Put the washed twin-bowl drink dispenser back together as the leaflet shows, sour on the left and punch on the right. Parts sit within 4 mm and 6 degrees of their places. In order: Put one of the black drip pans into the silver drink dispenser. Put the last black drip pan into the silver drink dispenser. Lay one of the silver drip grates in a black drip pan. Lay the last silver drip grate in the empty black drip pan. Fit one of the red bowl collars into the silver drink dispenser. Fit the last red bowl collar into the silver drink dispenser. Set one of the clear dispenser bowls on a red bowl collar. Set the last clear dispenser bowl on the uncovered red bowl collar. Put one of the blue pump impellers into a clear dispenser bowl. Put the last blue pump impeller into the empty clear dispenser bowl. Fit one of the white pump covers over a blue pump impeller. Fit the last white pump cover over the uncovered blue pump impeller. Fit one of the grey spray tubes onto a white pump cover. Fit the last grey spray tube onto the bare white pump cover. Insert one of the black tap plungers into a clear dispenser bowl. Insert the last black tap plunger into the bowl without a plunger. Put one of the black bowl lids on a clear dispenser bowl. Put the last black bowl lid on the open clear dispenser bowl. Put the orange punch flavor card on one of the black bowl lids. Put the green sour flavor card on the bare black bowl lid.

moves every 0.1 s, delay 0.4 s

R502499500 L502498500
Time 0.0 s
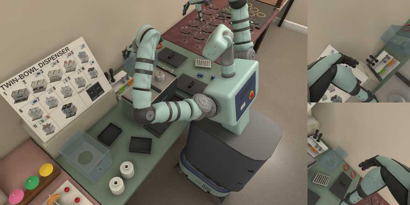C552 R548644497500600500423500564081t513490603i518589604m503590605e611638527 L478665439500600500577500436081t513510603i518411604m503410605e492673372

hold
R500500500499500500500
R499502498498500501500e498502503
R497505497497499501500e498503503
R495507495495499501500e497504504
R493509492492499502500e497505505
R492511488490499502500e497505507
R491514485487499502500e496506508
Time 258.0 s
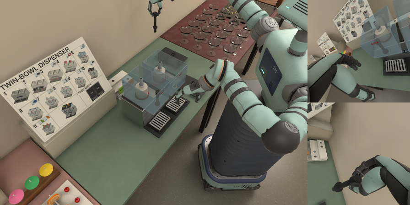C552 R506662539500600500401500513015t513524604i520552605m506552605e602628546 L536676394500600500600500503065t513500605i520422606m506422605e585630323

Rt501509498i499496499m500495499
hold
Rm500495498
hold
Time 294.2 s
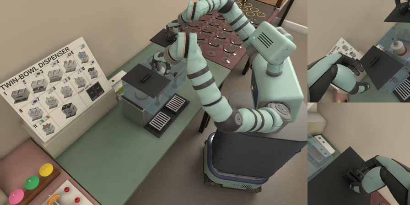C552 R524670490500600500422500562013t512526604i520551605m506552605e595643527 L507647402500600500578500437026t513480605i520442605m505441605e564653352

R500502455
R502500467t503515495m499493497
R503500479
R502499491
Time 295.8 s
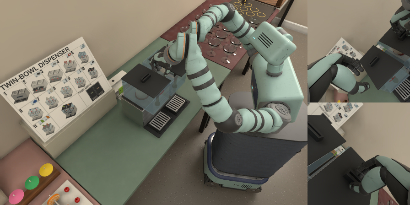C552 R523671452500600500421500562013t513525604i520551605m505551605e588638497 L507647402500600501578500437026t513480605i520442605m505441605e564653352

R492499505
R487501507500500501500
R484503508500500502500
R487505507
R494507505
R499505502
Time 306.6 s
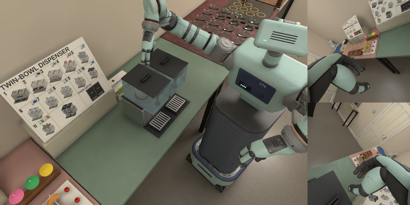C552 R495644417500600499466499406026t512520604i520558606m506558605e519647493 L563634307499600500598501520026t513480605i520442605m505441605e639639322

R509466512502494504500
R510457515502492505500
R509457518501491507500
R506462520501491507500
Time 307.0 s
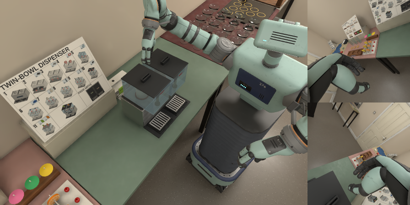C552 R495641417499600499468499405023t513522604i520557606m506558605e519646493 L563634306500600500598500520026t513480605i520442605m505441605e639639323

R501473521502493506500
R496484520501494505500
R488492519501493505500
R479499517501493505500
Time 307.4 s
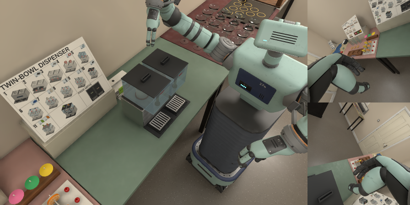C552 R499624424490600500480498402022t513522604i520556606m506557605e522639489 L563634306499600500598501520026t513480605i520442605m505441605e639639323

R469507515501491507500
R461513513501488509500
R459520511500486510500
R462526511499486511500
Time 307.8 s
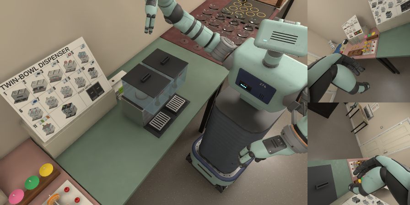C552 R494618433482598501491499400022t513522604i520556606m506557605e524635489 L563634306499600500598501520026t513480605i520442605m505441605e639639323

R469532513499487511500
R477537515499486511500
R484541517498485510500
R489544519497485510500
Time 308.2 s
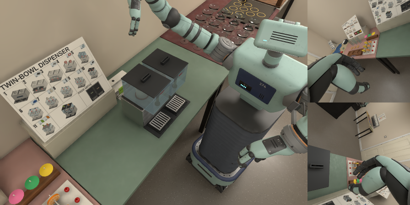C552 R476626438470595496510499401022t513522604i520556606m506557605e521640488 L563634306499600500598501520026t513480605i520442605m505441605e639639323

R495547521496485510500
R499548522496485510500
R502546522497486509500e514524534
R504544520497487507500e511532525
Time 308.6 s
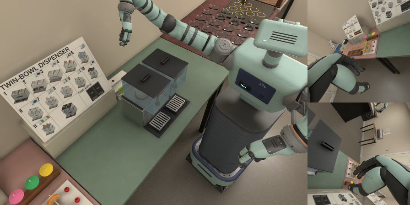C552 R466644444457589485532499405022t513522604i520556606m506557605e518653496 L563634306499600500598501520026t513480605i520442605m505441605e639639323

R505546521496487507500e508542519 Le498501501
R506548523495487507500
R506549525495488506500
R506549525495488506500
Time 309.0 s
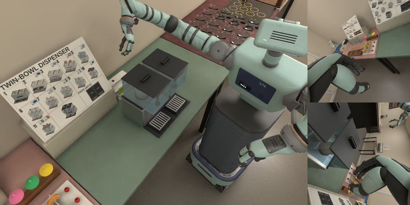C552 R464664453449580469551500414022t513522604i520556606m506556605e524664514 L563634307499600500598501520026t513480605i520442605m505441605e639639323

R505549524495489505500
R504550523496490505500
R502549521497492503500
R499548520499495501500
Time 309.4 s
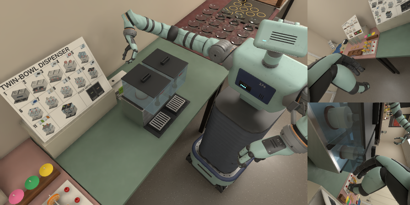C552 R466685463448571453567500426022t513522604i520556606m506556605e529685522 L563634306500600500598500520026t513480605i520442605m505441605e639639323

R497542517500497501500
R496533514
R499529511
R504529508
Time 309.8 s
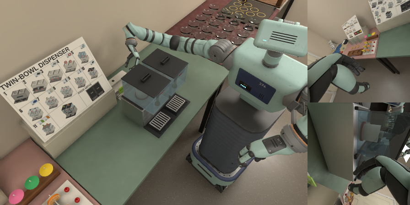C552 R467707473451564441576499435022t513522604i520556606m506556605e534702524 L563634307499600500598501520026t513480605i520442605m505441605e639639323

R506526507
R506521505
R504512503
R503503501
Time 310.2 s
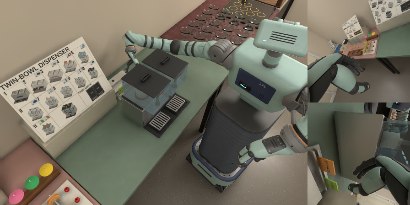C552 R465723479451564440577500437022t513522604i520556606m506556605e536709522 L563634307500600500598501520026t513480605i520442605m505441605e639639323

hold
hold
hold
R501498500
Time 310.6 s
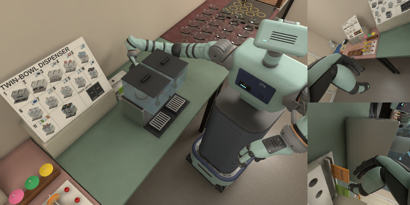C552 R467731480451564441577500437022t513522604i520556606m506556605e539714522 L563634307500600500598501520026t513480605i520442605m505441605e639639323

R501499500
R501504499500501500500
R501509499
R502512500
R502513500
R501511500
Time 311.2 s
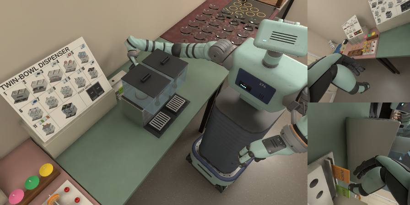C552 R467732480451564441577500436022t513522604i520556606m506556605e539714522 L563634307500600500598501520026t513480605i520442605m505441605e639639323

R501508500
hold
R502499500
hold
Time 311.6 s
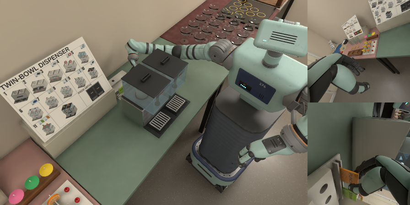C552 R467738480451564441577500436022t513522604i520556606m506556605e540717521 L563634307500600500598501520026t513480605i520442605m505441605e639639323

hold
hold
hold
R501497499
hold
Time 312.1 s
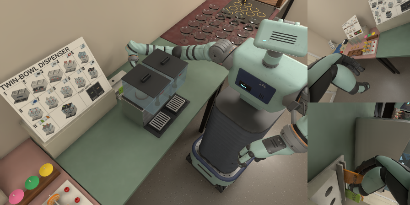C552 R467740480451564441577500436022t513522604i520556606m506556605e540718520 L563634307500600500598501520026t513480605i520442605m505441605e639639323

hold
R502498501t500501500i500498500m500499500
R502499501t500505500i500494500m500495500
Ri500494500
Rt500505500i500493500m500495500
Rt500504500i500493500m500495500
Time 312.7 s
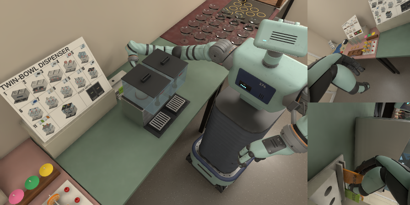C552 R467740480451564441577500436022t513522604i520556606m506556605e540718520 L563634307500600500598501520026t513480605i520442605m505441605e639639323

Rt500504500i500493499m500495500
Rt500504500i500494499m500495500
Rt499505500m500495500
Rt499500500i499499500m500495500
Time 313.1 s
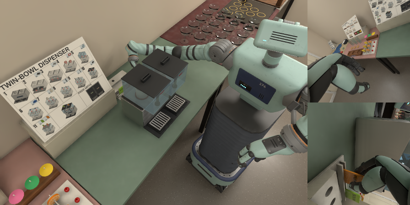C552 R467740480451564441577500436010t513527605i520549606m506551605e540718520 L563634307500600500598501520026t513480605i520442605m505441605e639639323

R501497500t500504498i498497499m500499499
R501490500t501509497i498494498m499498498
R502482500t502513495i498493497m499497497
R502477498
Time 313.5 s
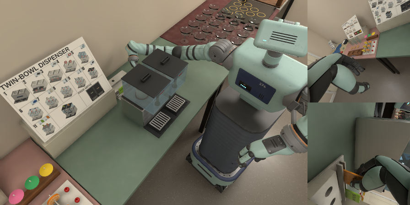C552 R467740480451564441577500436002t513530605i521544606m506545606e540718520 L563634307499600500598501520026t513480605i520442605m505441605e639639323

R501473495t501512496i498492497m500496498
R499463491
R498454487
R498449485500499500500
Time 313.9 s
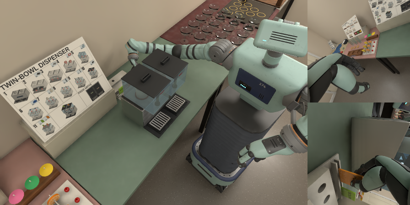C552 R467735480451564441577500436000t513532604i520544606m505545605e540716521 L563634307500600500598501520026t513480605i520442605m505441605e639639323

R499447484
R501446484
R504446484
R508447485499499500500
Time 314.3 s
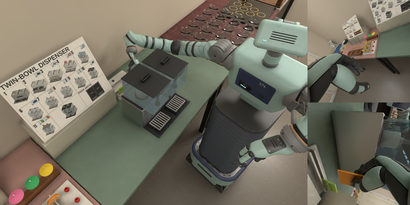C552 R466718476451565441577500436000t512532604i520543606m505545605e537709523 L563634307500600500598501520026t513480605i520442605m505441605e639639323

R513448485
R519449485
R524451485
R528456486
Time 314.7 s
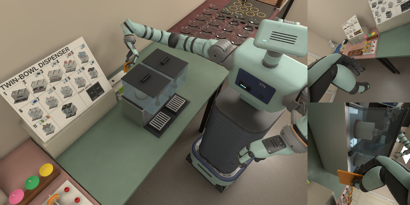C552 R466695469452565441577500437000t512532604i520543606m505545605e532697523 L563634306500600500598501520026t513480605i520442605m505441605e639639323

R531461488499499500500
R533470491
R536480493500499500500
R543489495
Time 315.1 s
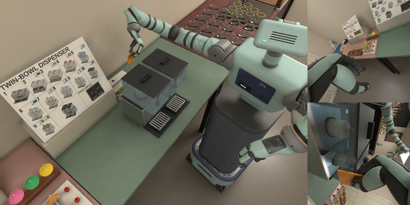C552 R475674462452565441578500437000t512532604i520543606m505545605e530685524 L563634307500600500598501520026t513480605i520442605m505441605e639639323

R550496496
R552499497499498500500
R549500497
R537500498
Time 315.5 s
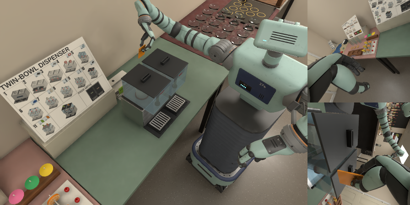C552 R490662458452565441578500437000t512532604i520543606m505545605e532681527 L563634306500600500598500520026t513480605i520442605m505441605e639639323

R524500498
R513500499
hold
hold
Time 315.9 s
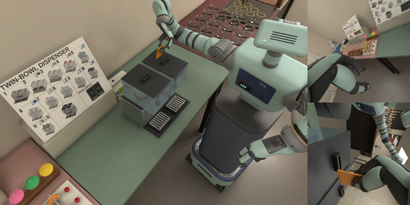C552 R511662456452564440579500438000t512532604i520543606m505545605e537689530 L563634307500600500598501520026t513480605i520442605m505441605e639639323

hold
R501499500
R501500500e500500499 L503494501e498498501
Re502499499 L503489501e498493503
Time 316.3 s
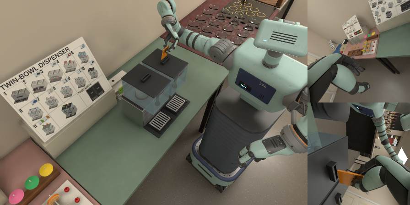C552 R515663456453564439579500439000t512532604i520543606m505545605e538691531 L563634306500600500598501520026t513480605i520442605m505441605e639639323

Re504497501 L503485502e499488505
Re505496501 L503484501e498486506
R502499500e505496501 L502485500e497487506
R502498500e504496501 L501488499e497489505
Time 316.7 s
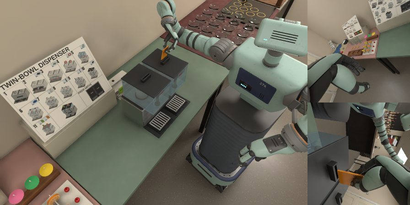C552 R515663456453564439579500439000t512532604i520543606m505545605e538691531 L563632307499600500598501520026t513480605i520442605m505441605e639638323

R502498500t503511496e502497500 L500493498e496494503
L500498498
R501498499 L501500499
hold
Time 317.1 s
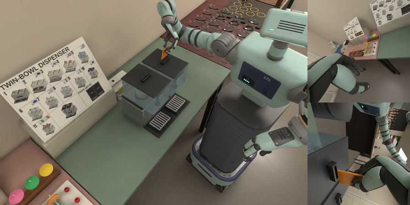C552 R515663456453564439579500439000t512532604i520543606m505545605e541689532 L564626307499600500598501520026t513480605i520442605m505441605e639632325

hold
hold
R502498501500500498500
R502498501499500496500
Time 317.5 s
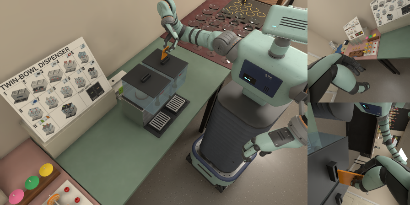C552 R515663456453564439579500439000t513532604i520543606m505545605e541689532 L563626306500600500598500520026t513480605i520442605m505441605e638630326

R502499501499500495500
R502500501499500494500
R502502501499500495500
R502503501499500497500
